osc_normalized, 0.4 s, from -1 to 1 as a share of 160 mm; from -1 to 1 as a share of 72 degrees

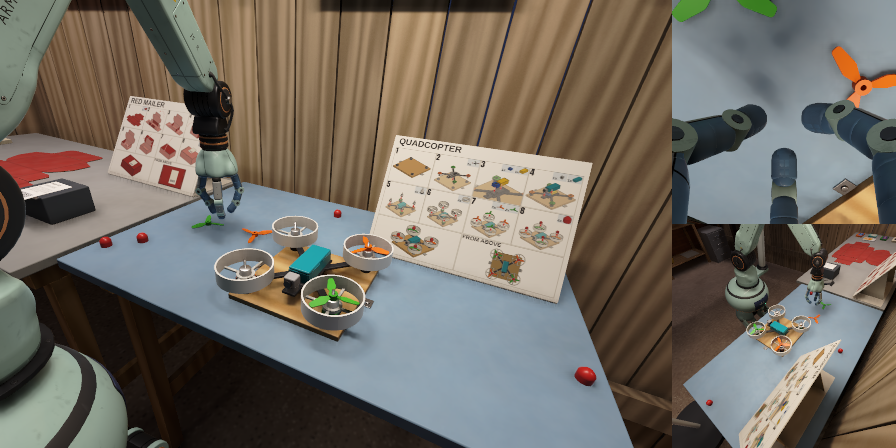R 427 93 82, 0 -1 -100, 15 -99 1, 27, tips 0 -21 146, 19 11 147, -19 11 147. Base. Camera -109 -419 406, 83 33 -45, 40 -92 7

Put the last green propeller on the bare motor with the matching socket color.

[0.181, 0.443, -0.175, 0.003, -0.001, 0.023, 0.61, 0.000, 0.000, 0.000, 0.000, 0.000, 0.000, 0.000, 0.000, 0.000, 0.000, 0.000, 0.000]
